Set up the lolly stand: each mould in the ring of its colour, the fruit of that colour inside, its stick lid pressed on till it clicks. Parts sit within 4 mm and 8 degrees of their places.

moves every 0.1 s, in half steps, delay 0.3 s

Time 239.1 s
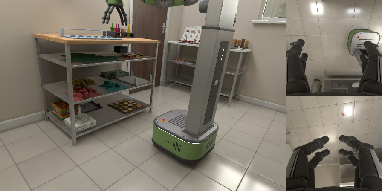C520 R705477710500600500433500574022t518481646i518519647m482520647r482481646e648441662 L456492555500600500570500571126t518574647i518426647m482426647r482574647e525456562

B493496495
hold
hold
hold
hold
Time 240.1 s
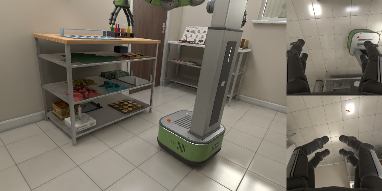C520 R720476702500600500437500578022t518481646i518519647m482520647r482481646e665441656 L464493560500600500574500567126t518574647i518426647m482426647r482574647e536456564

hold
R499502498 L499502498
R501508497e500510500 L501508497e500510500
R502516499e500518500 L502516499e500518500
R502524499e500524500 L502524499e500524500
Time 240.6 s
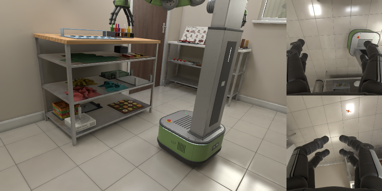C520 R720477702500600500437500578022t518481646i518519647m482520647r482481646e665441655 L464493560500600500574500567126t518574647i518426647m482426647r482574647e536456564

R499530498e500530500 L500530500e500530500
R499536498e500538500 L499538498e500536500
R499542498e500542500 L499544498e500542500
R500548500e500548500 L499548498e500548500
R502552499e500552500 L501552497e500552500
